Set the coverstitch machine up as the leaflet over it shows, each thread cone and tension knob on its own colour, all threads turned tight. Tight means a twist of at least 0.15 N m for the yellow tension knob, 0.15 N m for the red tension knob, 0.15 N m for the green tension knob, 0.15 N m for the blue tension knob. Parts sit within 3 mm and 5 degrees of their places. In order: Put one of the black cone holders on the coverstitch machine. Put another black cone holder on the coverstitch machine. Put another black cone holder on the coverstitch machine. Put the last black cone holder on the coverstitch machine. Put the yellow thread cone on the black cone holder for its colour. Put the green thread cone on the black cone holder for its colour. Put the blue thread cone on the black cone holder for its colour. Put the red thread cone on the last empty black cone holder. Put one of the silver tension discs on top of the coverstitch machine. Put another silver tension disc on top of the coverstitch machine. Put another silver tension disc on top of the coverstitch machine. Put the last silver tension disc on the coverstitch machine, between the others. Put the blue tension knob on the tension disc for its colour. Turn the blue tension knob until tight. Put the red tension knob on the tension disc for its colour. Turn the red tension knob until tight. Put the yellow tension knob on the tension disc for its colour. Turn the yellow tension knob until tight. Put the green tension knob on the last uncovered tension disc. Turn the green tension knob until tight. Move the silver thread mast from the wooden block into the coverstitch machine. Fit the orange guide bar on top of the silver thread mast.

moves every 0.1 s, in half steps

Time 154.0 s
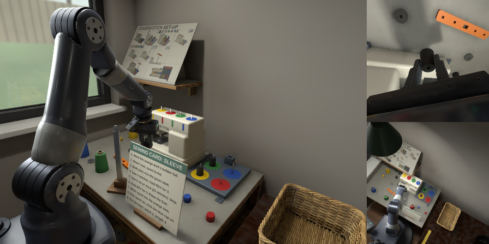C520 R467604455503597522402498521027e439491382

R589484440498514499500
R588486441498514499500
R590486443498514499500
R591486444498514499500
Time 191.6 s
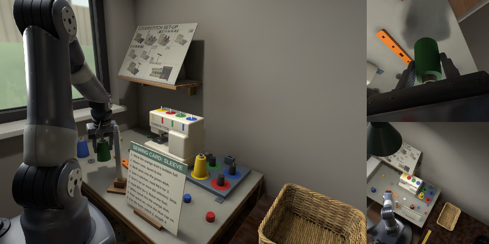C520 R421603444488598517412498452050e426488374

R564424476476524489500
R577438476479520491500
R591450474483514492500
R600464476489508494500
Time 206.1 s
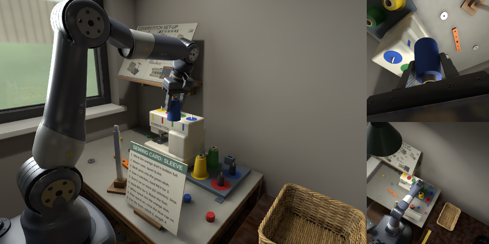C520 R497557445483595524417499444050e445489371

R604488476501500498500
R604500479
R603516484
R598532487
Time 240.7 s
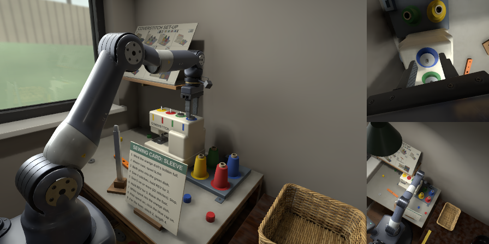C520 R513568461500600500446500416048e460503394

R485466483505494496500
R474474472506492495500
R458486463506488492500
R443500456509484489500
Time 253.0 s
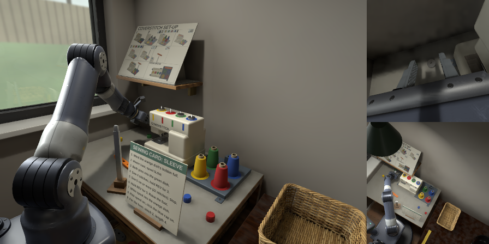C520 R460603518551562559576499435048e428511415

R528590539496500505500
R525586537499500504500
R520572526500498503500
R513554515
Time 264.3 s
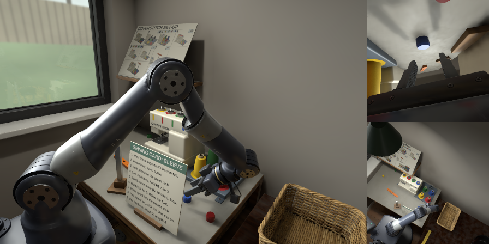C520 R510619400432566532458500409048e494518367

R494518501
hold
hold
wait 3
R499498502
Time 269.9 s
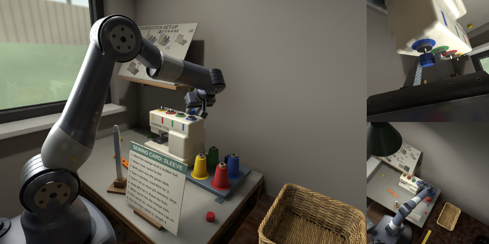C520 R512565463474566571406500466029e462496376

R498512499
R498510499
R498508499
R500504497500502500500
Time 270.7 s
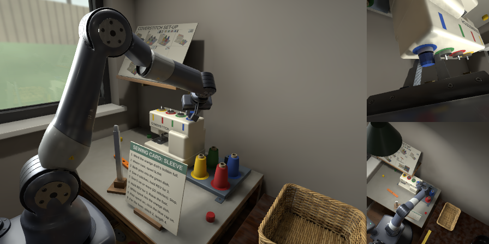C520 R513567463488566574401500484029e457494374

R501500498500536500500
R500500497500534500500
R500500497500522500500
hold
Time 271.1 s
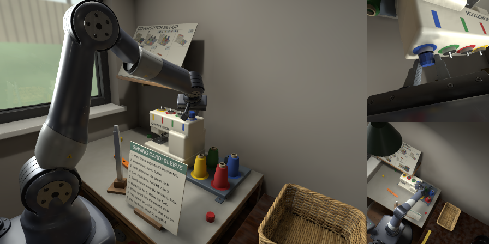C520 R513567463505566575400500507029e451491371

hold
R498500499500500500510
R498500499500500500506
R498498499503500500500
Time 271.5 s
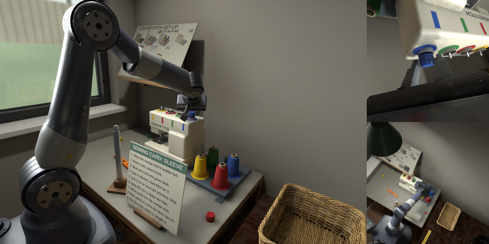C520 R513567463505566575400500508035e451491371

R498498499514500498500
R498498499530502498500
R500498497536504495500
R500498497538504496500
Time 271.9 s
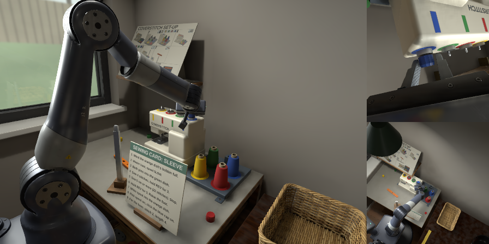C520 R513567463508551585400500509035e451491370

R500498497538504496500
R501498498538504496500
R501498498539504495500
R501496498535504494500
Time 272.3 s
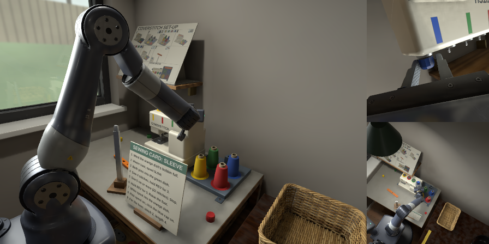C520 R513567463512525596401500512035e456493372

R501496498521504496500
R500498497508502499500
hold
hold
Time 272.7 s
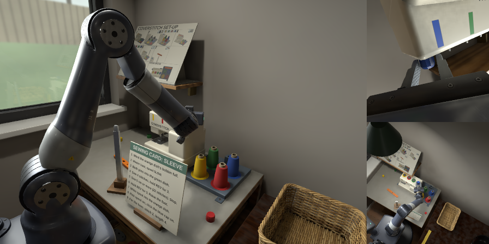C520 R513567463514515598401500514035e458494373

R506498499
R512498501
R513500520
R511500541
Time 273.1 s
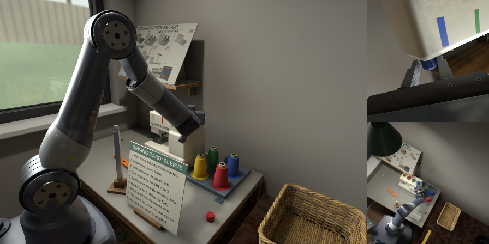C520 R515567465514515598401500514036e460495374

R511498551
R511498549
R498498532
R487498510
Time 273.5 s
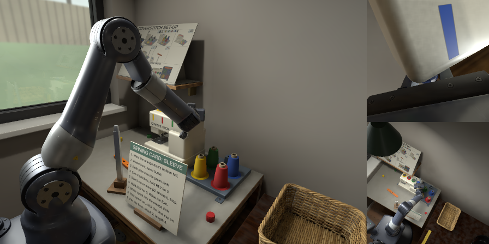C520 R515567474514516598401500514035e461497379

R483498479
R487498457
R489498446
R490498447
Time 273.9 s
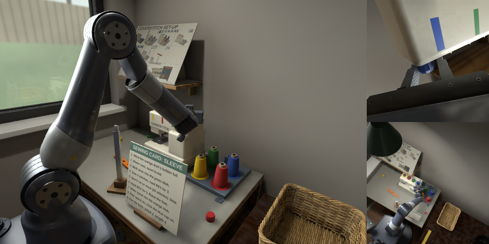C520 R513567467514516598401500514036e459495375

R501498466
R513500490
R517500518
R512498540
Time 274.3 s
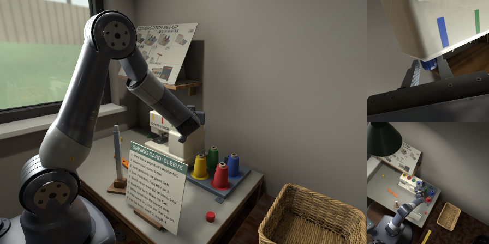C520 R515567465513516598401500514036e460495374

R511498551
R509498550
R498498532
R487498507
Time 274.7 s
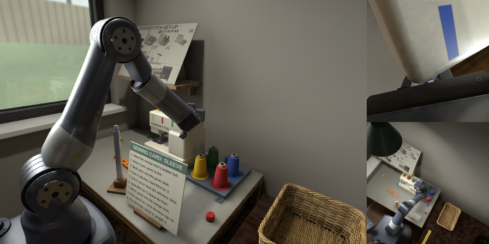C520 R515567474514516598401500514035e461497379

R483498479
R487498457
R489498449
R489498449
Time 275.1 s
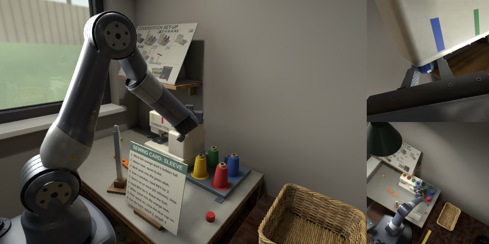C520 R513567467514516598401500514036e459495375

R501498466
R513498487
R517498518
R511498541
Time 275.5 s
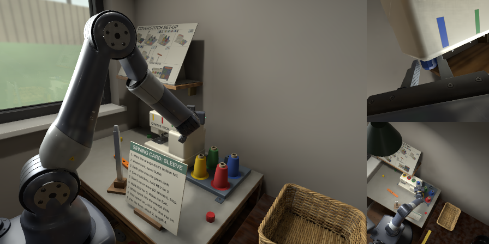C520 R515567466514516598401500514036e460495374

R511498551
R511498549
R498498532
R487498507
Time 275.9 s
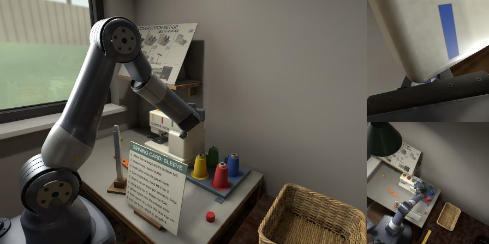C520 R515567474514516598401500514035e461497379

R483498479
R487498457
R487498447
R490498447
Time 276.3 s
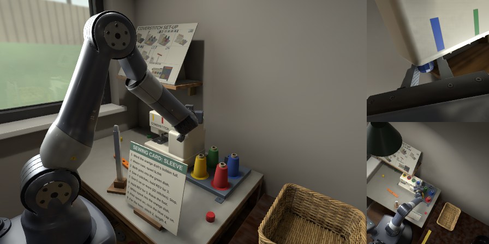C520 R513567465514516598401500514036e459495375

R503498467
R514498488
R517500518
R509500540
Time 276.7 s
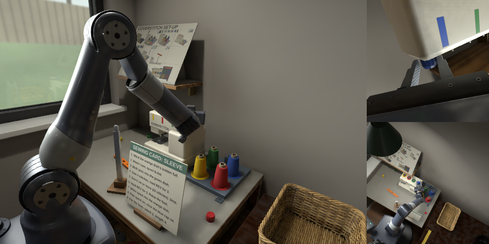C520 R514567464514516598401500514036e460495374

R511500551
R509498550
R499498534
R487500510
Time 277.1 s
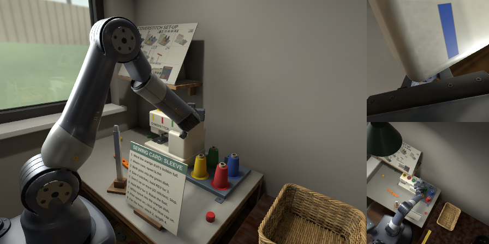C520 R515567474514516598401500514035e461497379

R485500481
R487498457
R487498445
R490498447
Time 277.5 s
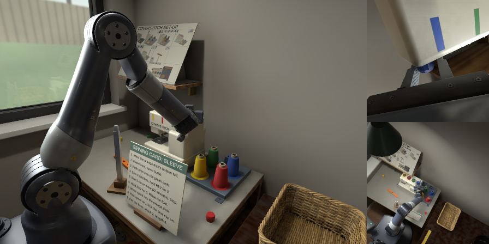C520 R513567466514515598401500514036e459495375

R501498463
R514500485
R517500518
R511498539
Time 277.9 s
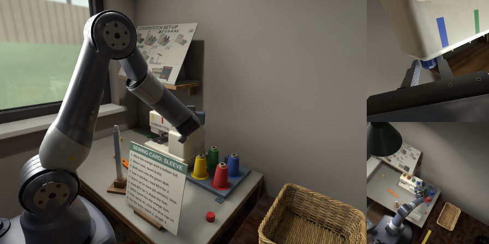C520 R515567465514516598401500514036e460495374

R503498532
R497498513
R495500504
hold
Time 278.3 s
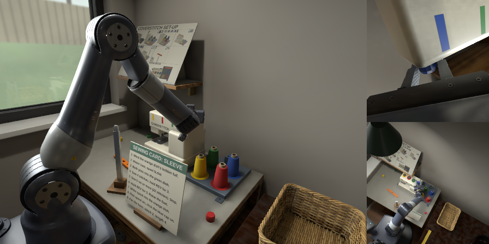C520 R514567468514516598401500514035e460495376

hold
hold
R501498498500500500482
hold
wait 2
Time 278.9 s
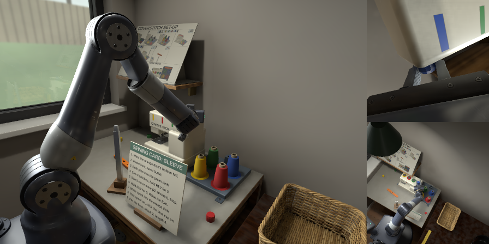C520 R514567468514516598401500514029e460495376

R501498498500508500500
R506498499500520500500
R505498496500522500500
hold
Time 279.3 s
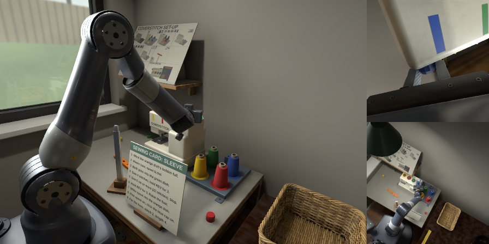C520 R515567468524516596403500524029e457494376

hold
R501498498500502500500
hold
hold
R501498498500502500517
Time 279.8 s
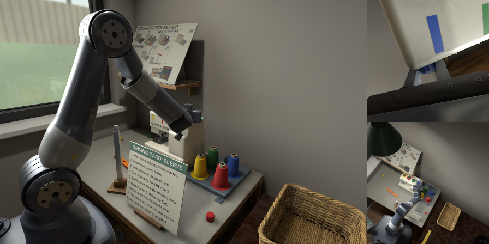C520 R515567468525516595403500525029e457494376

hold
hold
hold
R494496485
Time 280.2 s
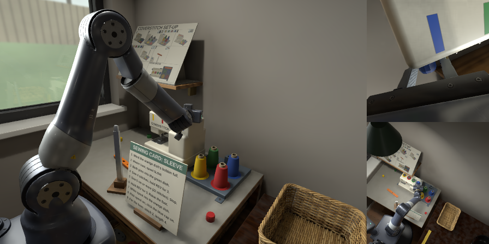C520 R515567468526516595403500526046e456494376

R488490463
R488486437
R488486417500498500500
R495492408497496500500
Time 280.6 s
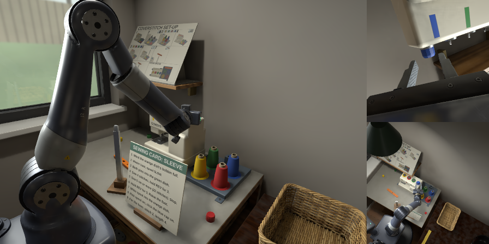C520 R513564456525516595403500526046e452491369

R509502406493494500500
R522518409488492499500
R530532412486490499500
R535544416484490498500
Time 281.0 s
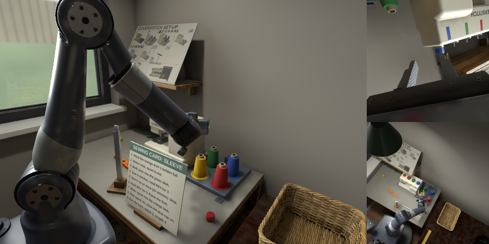C520 R517568436520523595402502520046e453490361

R539550419484490498500
R538554421483490499500
R535556421483492499500
R531558420483494499500
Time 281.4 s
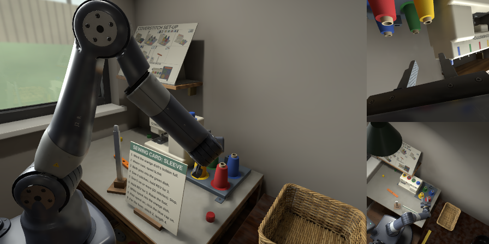C520 R526581416513536593401506512046e463493356

R525558421484496501500
R519558419485498503500
R515560415482502507500
R508560418482504507500
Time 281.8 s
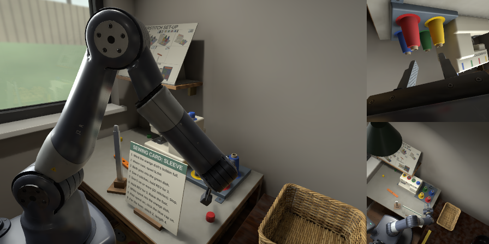C520 R530594398511547588401504510046e472497350

R501560417482506507500
R495562418482506507500
R490566424482508507500
R487566442485508506500
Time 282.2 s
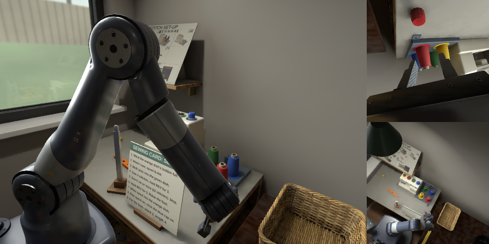C520 R529606383512557581401501514046e477501342

R485564461489506504500
R490558480
R497552498496502499500
R499536504
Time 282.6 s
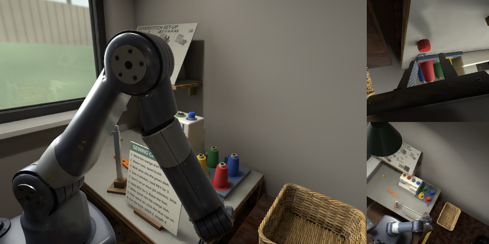C520 R527620378514561578402500518046e483506339

R498516503
hold
hold
hold
R505502509
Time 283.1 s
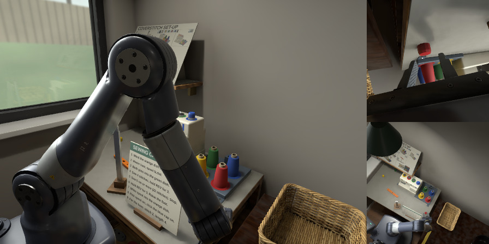C520 R527621378514562578402500518046e484507339

R509510517
R507524518
R505534514
R501528508
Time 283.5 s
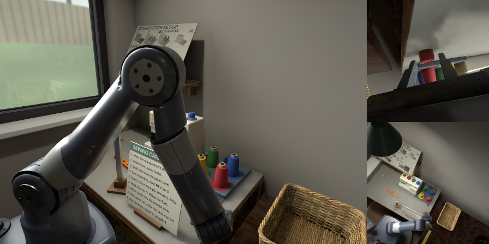C520 R528627381514562578402500518046e489511341

R499516504
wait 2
R500498500
hold
R500500500500500500477
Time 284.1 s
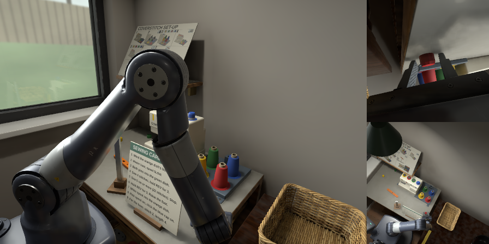C520 R528628382514562578402500518046e490513341

hold
hold
hold
hold
hold
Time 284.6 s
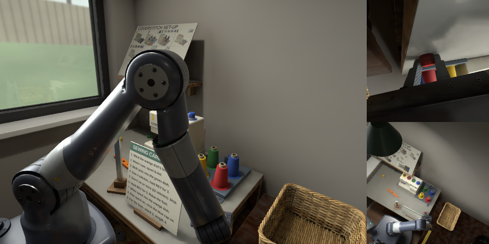C520 R528629382514562578402500518029e490513341

R498494499
R497474498
R498454499499498502500
R501440508494498501500
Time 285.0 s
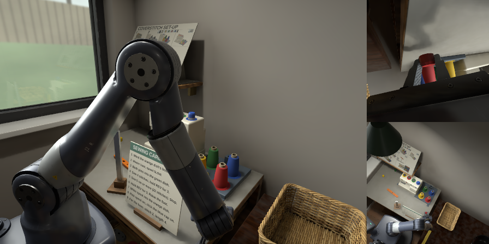C520 R528623381513562577401500517029e487509341

R506434525493496500500
R507430546491494498500
R510428563488494496500
R508430575485496496500
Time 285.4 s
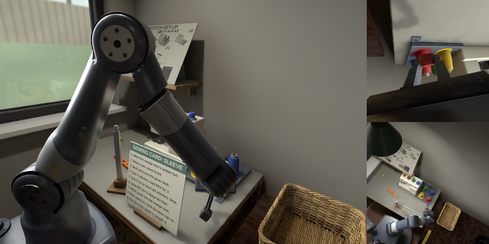C520 R530608391512568573401503513029e474499349

R506434578487496497500
R503436578488498496500
R499436577488502496500
R490434575490506497500
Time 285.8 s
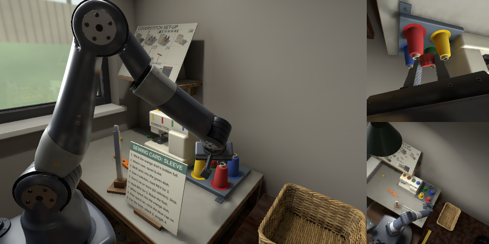C520 R530593410513575565401507512029e462493358

R480434573491510498500
R471432571494516498500
R466434567496520499500
R460436565498522499500
